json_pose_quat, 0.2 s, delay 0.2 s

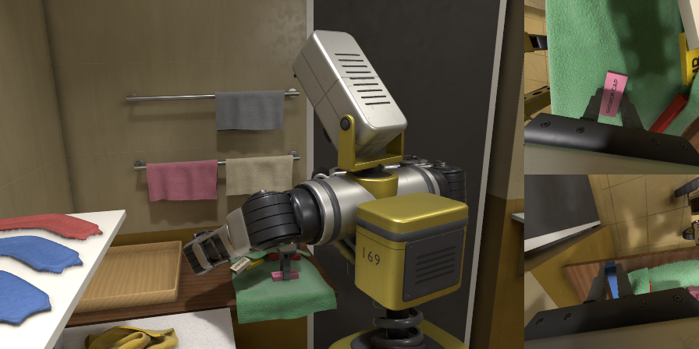R 513 -171 71, 18 1 -98, -95 26 -17, 17. L 391 13 21, 0 -1 -100, 96 -26 0, 31. Base. Camera -529 501 571, 89 -41 -23, -42 -91 -3
{"right": {"position": [0.513, -0.171, 0.071], "rotation": [0.072, -0.607, 0.789, -0.052], "gripper": 0.017}, "left": {"position": [0.391, 0.013, 0.021], "rotation": [0.003, 0.795, 0.606, -0.001], "gripper": 0.031}, "base": [0.000, 0.000, 0.000]}

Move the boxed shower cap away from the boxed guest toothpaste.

{"right": {"position": [0.513, -0.172, 0.072], "gripper": 0.010}, "left": {"rotation": [0.002, 0.795, 0.606, -0.002], "gripper": 0.046}}
